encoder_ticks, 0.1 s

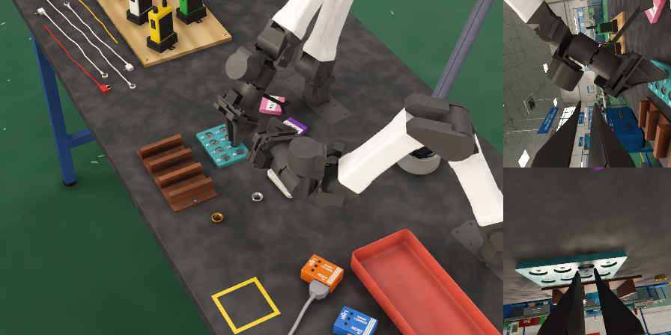R joints 8 -23 152 12 92 3, 321 -269 872, 62 4 -78, -6 100 0, 18. L joints 40 28 115 -57 33 74, 317 -129 1025, -11 -99 4, 32 -7 -94, 16. Camera 1095 893 2207, -40 -57 -71, -82 57 1
2137,1786,3777,2190,3100,2087,18,2499,2368,3356,1400,2425,2893,16

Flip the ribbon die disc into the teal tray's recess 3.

2137,1786,3777,2190,3100,2088,26,2499,2368,3356,1400,2425,2893,16
